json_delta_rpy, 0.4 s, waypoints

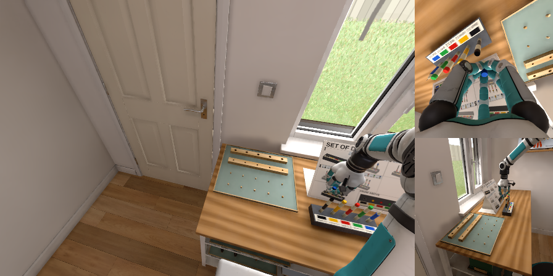R 551 -186 188, 0 0 -100, 99 14 0, 9, tips 0 -11 147, 12 -4 147, 8 11 148, -8 11 147, -11 -4 147. Base. Camera 22 209 845, 70 21 -68, 28 -96 0

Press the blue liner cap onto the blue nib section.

{"arm": {"position": {"x": -16.3, "y": -162.4, "z": 12.2}, "rotation": {"roll": -0.4, "pitch": 0.1, "yaw": 0.0}, "grip": 0.00, "thumb": {"thumb_x": 0.0, "thumb_y": 7.1, "thumb_z": -3.5}, "index": {"index_x": -8.2, "index_y": 2.9, "index_z": -4.3}, "middle": {"middle_x": -6.2, "middle_y": -8.8, "middle_z": -5.8}, "ring": {"ring_x": 6.0, "ring_y": -8.0, "ring_z": -5.0}, "little": {"little_x": 7.1, "little_y": 3.0, "little_z": -4.1}}, "base": {"forward": 0.1, "left": 0.0, "turn_left": 0.0}}
